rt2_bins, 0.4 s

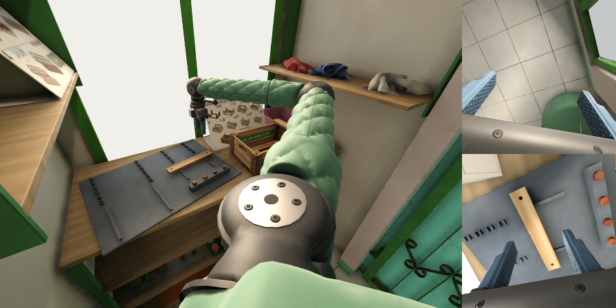R 504 -874 213, 0 0 -100, -76 65 0, 62. L 457 466 52, 6 17 -98, 25 -96 -15, 110. Base. Head -72 34. Camera 83 -86 661, 26 -78 -56, -95 -31 0

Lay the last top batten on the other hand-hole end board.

0 169 156 84 129 127 159 111 128 128 128 128 128 128 0 128 128 128 128 128
